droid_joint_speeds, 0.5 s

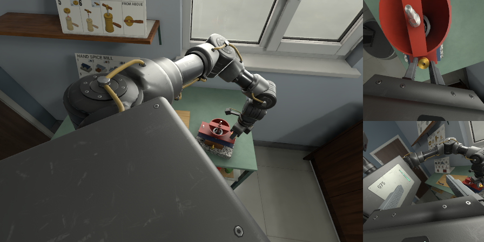R joints 49 37 -16 126 -63 42 -78, 362 -103 602, -37 93 -7, 88 32 -36, 110. L joints 77 27 -113 76 -65 -4 66, 530 290 133, -7 9 -99, 96 28 -4, 30. Torso joints 941. Head 60 54. Camera 88 62 828, 30 51 -81, 86 -51 0

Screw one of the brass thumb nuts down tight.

[0.00, 0.00, 0.00, 0.00, 0.00, 0.00, 0.00, 0.00, -0.17, 0.04, 0.38, -0.06, -0.23, -0.21, 1.94, 0.81, -0.001, 0.00, 0.00]
